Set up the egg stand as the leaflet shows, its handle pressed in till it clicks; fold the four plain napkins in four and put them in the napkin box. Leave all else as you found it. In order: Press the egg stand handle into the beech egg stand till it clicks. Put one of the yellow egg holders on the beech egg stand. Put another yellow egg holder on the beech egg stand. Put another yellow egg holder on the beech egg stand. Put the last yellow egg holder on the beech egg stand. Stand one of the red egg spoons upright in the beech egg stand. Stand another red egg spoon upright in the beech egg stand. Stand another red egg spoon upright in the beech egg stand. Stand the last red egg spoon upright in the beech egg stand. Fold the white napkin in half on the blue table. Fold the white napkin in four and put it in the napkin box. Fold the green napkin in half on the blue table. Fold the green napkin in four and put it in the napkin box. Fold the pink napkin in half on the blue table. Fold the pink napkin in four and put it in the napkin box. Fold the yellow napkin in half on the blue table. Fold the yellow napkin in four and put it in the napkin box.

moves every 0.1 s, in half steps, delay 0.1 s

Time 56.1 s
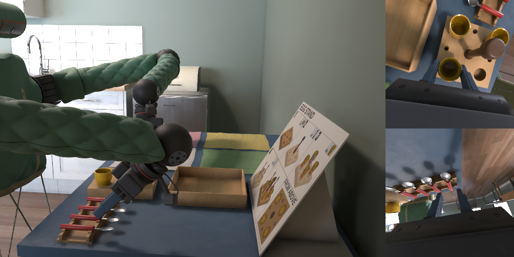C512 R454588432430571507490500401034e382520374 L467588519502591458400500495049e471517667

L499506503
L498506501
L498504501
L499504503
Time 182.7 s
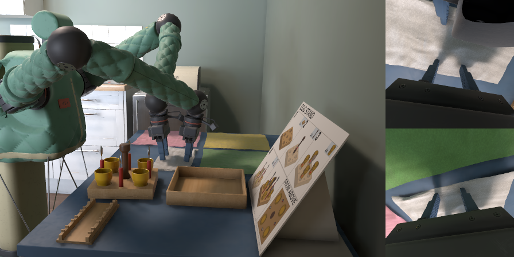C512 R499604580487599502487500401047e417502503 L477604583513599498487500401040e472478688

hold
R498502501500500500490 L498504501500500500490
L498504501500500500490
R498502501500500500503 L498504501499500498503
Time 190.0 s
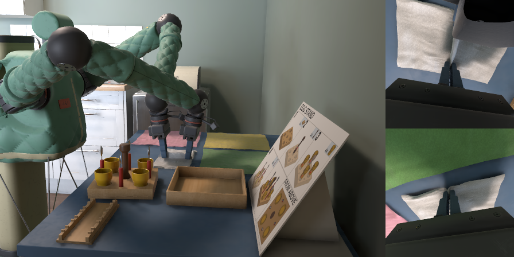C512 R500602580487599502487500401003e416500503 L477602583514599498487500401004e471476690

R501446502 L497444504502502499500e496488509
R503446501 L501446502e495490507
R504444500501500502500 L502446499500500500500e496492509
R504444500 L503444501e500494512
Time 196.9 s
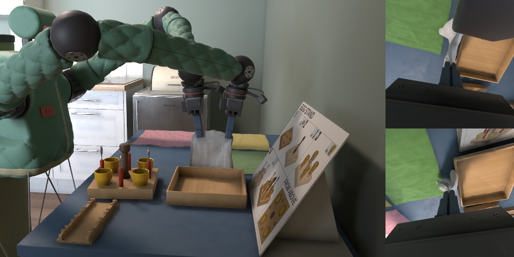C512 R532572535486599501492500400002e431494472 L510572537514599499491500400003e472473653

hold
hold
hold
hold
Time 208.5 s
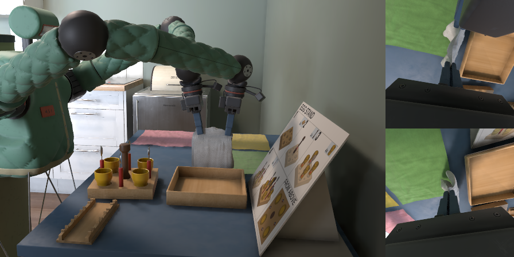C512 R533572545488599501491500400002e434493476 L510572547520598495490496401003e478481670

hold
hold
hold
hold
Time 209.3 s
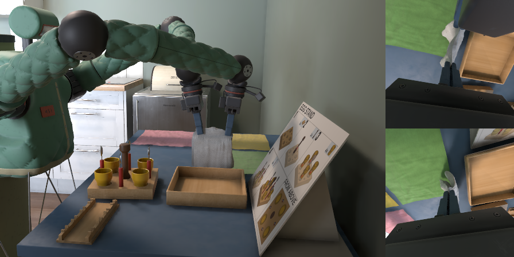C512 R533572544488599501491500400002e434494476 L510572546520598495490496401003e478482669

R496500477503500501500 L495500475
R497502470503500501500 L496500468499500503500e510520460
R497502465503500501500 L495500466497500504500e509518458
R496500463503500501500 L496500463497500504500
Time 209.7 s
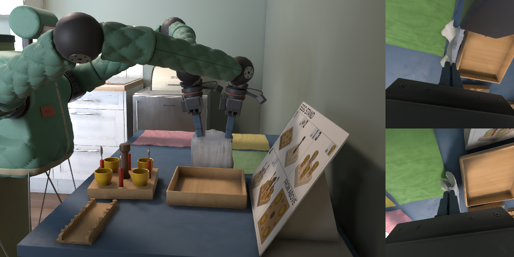C512 R533573537487599503491502400002e432495471 L510573539518598494491496401003e478483663

R494500464504500500500 L494502464497500504500
R494502464e498516488 L495504466
R497504465503500501500 L495504466499500503500
R496504468504500500500 L495506466499500503500
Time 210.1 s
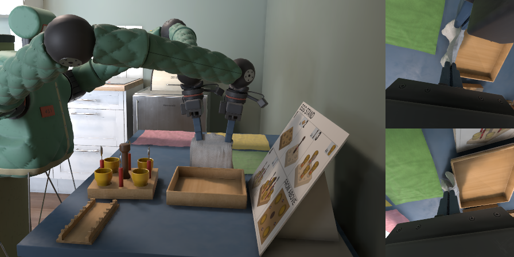C512 R532574529486599506491505401002e429497467 L509574531515599493491495401003e479486656

R495508466506500499500 L495508466
R495510466506500499500 L494510464e505524456
R494512469506500499500 L496512468e505524456
R494514469506500499500 L494514469e505528456
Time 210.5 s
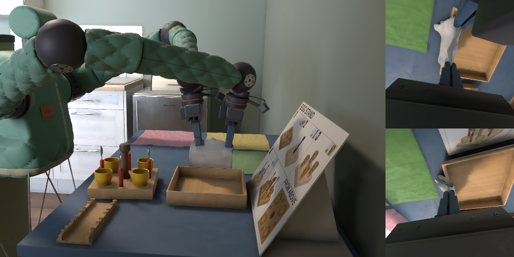C512 R531577521487599511490510401002e425500461 L509577523515599493491495401003e480488648

R495514471506500499500 L495514471e506530458
R497516470507500501500 L495516471e505530456
R496516472507500501500 L495516471
R495520473506500499500 L496520472
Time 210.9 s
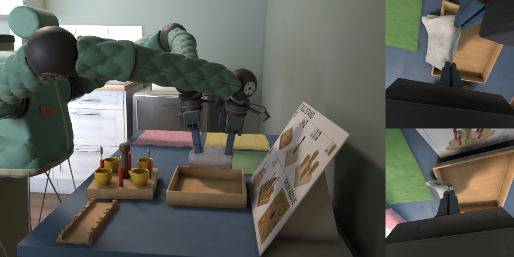C512 R531581515487598516491515402002e423505456 L508581516515599493491494401003e480491641

R495520475506500499500 L495520473500500500500
R495522475506500499500 L495522475502500499500
R495522475508500498500 L495522475
R495522475508500498500 L495522475503500501500
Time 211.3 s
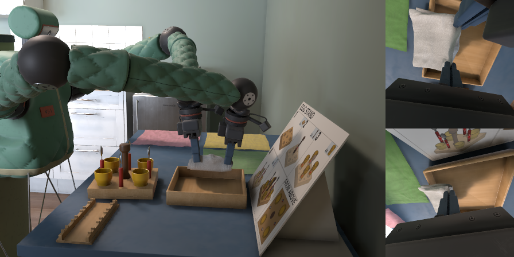C512 R530586509488597521491520403002e420510451 L507586510515599494491496401003e480495634

R495522475509500500500 L495520475503498501500e497530449
R495520473507500501500 L495522473504500500500
R495520473506500499500 L495520475505500497500
R495520475508500498500 L495520475506500499500
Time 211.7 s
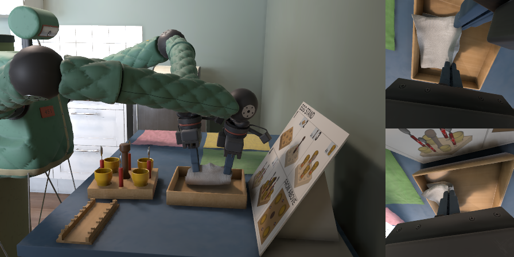C512 R529592503488596527491526404002e417515447 L507592504515599498491499400003e478498625

R496520472509500500500e503530494 L497518474504500500500
R496518472509500500500 L494520472504500500500
R495518475506500499500 L495518473504500498500
R494516472506500499500 L495514471504500498500
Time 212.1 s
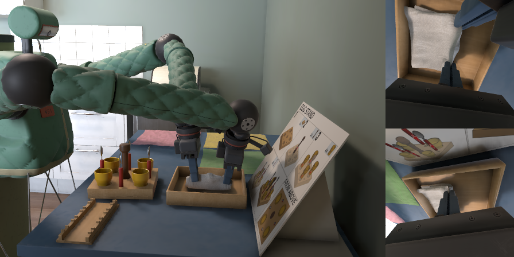C512 R528597496489594533491532406002e415519444 L506597497515599502491503400003e477503617

R494512469 L495512471504500500500
R495510471502500499500 L495510473504500500500
R496508477 L496506477e488530454
R498504483 L498502483
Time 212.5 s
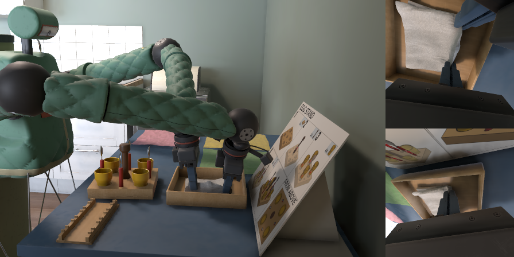C512 R528600490489593535491534406002e413522442 L505600492515599505491506401003e475506609

R497500490 L497498490
R498498496 L496500497
hold
hold
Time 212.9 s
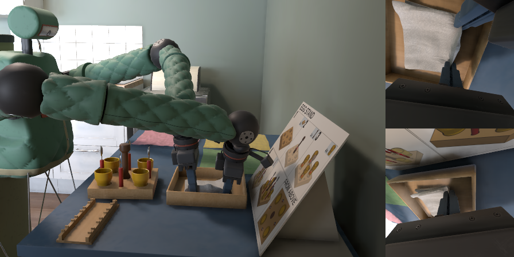C512 R528600488489593535491534406002e412522441 L505600490515599504491506401003e474507608

L499496503502500499500
hold
hold
R498496501500500500520 L499496503500500500519
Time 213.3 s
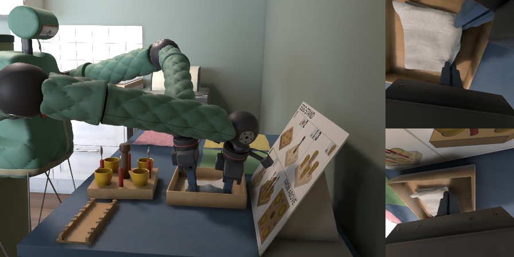C512 R528600488489593535491534406002e412522441 L505600490516599505491507401003e474507607

hold
hold
hold
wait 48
R497494499 L496494497
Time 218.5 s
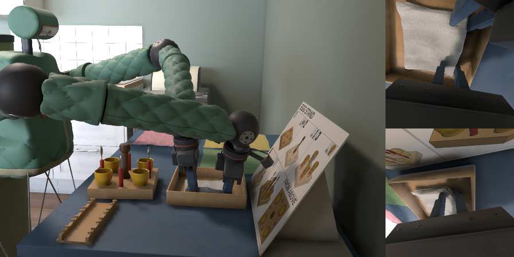C512 R528600488489593535491534406022e412522441 L505600490515599505491507401022e474507607

R496490493 L496490493
R496480484 L496482484
R496472480500500500504 L496474480498500501504
R497462486 L496462484
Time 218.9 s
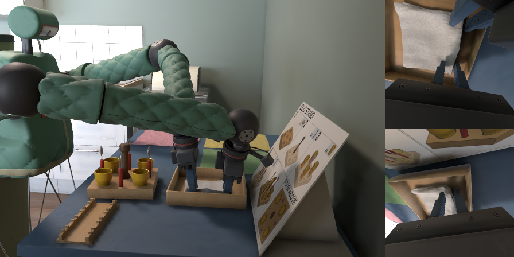C512 R527597485489593535491534406022e411522440 L505597487515599505491506401025e472507605

R497454495500500500507 L497452495499500498505e489498481
R499448507 L498448508e493492492
R501446518499500498503 L498448517500500500503e498492501
R502450524 L503450521e501494506
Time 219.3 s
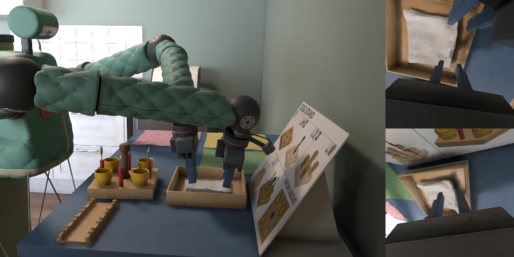C512 R527587485489593535491534406032e410518441 L505587487516599505491506401033e471501606

R499452523500500500503 L504452523e502496508
R500454521 L501456522e502496508
R501460518 L499460519500500500503e500498504
R501470513 L499470514
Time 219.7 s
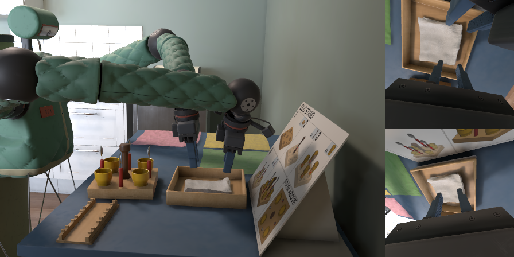C512 R528579489489593535491534406035e410514442 L505578491515599505491506401036e471496611

R498482508 L500482509
R498490505 L500490504
hold
hold
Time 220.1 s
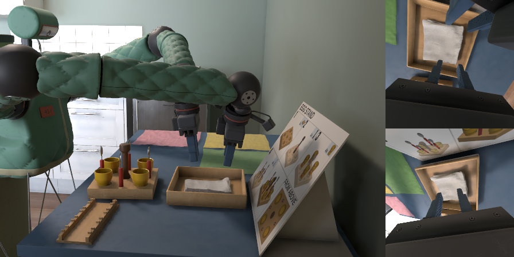C512 R528577490489593535491534406035e410513442 L506576492515599505491506401036e471495612

L497496504
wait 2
R501496506496498500500 L498496513
R504496511492498498503 L498496526499500503503
R508494523485496494500 L496496548498502505500
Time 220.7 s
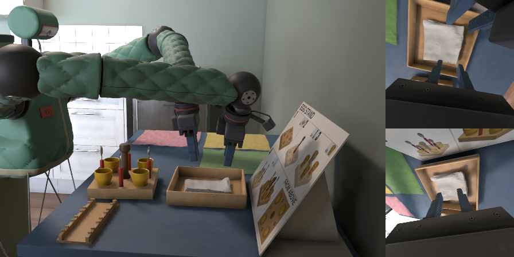C512 R529577491490594532492532405035e411512444 L505576494515599505491506401038e472494615

R511494533480494493506e530482529 L495496566497502506500e524504553
R517494543475494491500e537474539 L496494584498502508500e526498572
R518494545472492490503e539474542 L496492596497504511504e529502582
R518496545474490489500e542480543 L495494599497504511500
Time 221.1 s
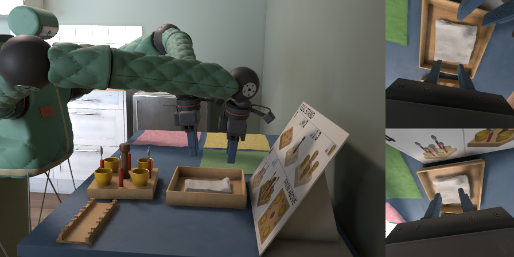C512 R532576499494599515499515401044e416505450 L505576511509600502488503401043e477491632

R517498543476488490500e539484542 L496496596499504510500
R513496541482484492500 L498496592499504510500
R511498542487480493500 L501496593499508510503
R510500540492476498500 L510496588499516507500e520522578
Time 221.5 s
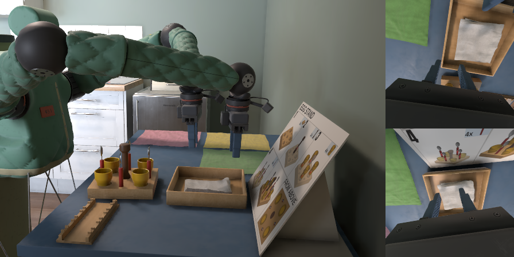C512 R535576507499600502509502400044e421501456 L505575528503600500485501401046e482491653

R507500542497472499503 L518498579500522504500e516522567
R506500540500468500500 L529500573499528503500e516528558
R506502540500468500500 L535504568500532500500e514532551
R507502542500468500500 L538504568500536500500e513534552
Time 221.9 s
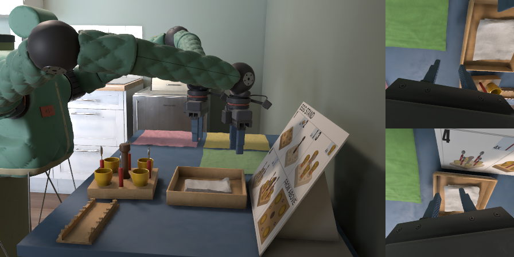C512 R537577515500600500530500405047e425501460 L510576545500600500468500405046e484494669

R506502540500470500500 L538502568500534500503e513534548
R503502539500470500500 L538500568500534500500e510532547
R504500541500468500500 L537502567500536500500e509532545
R505500538500468500500 L537504567500536500500e508534544
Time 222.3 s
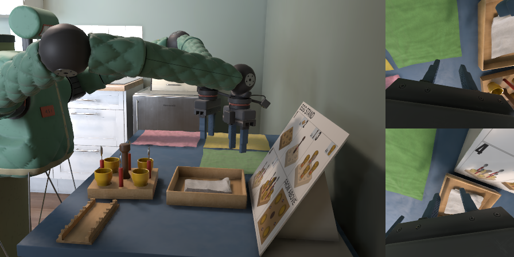C512 R539578524500600500551500414047e429502464 L518577560500600499444499417049e485498682

R506502540500468500503 L539504567502536499500e507534542
R505504538500470500500 L538504566502534499500e506534540
R506504536500470500500 L537502564500534500500e503530539
R505506534500468500500 L535504560500536500500e504532537
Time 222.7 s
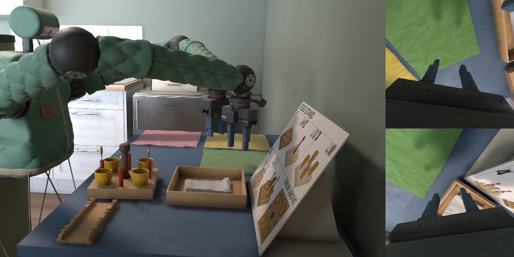C512 R540580532499600500570500429050e433504468 L527578574500600500424500435049e484502693

R503510535500468500500 L533508555500536500500e505532529
R502512533500470500500 L532512546500536500500
R503514530502470499500 L533514543500536500500
R505512529502468499500 L532514537502534499500
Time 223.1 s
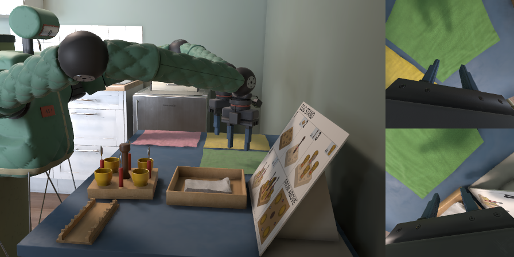C512 R542583539499600499585500447050e437507471 L535581585500600499409500458049e484508701

R503512530500468500500 L531514536502534499500
R501512531500468500500 L528516535500536500500e506526506
R502512529500470500500 L529516536500536500500
R502512529500470500500 L531514536499534498500
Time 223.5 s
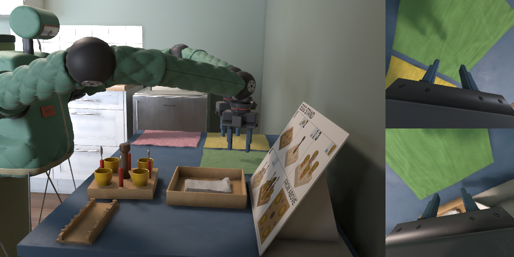C512 R543586545500600500595500469050e440510474 L542585593500600500401500483049e484512705

R504516528500470500500 L530518534499534498500
R502530524500478500500e525528525 L524530530500528500500
R501546518500484500500e523534521 L518544524500522500500
R500554509e523542517 L510556518500512500500
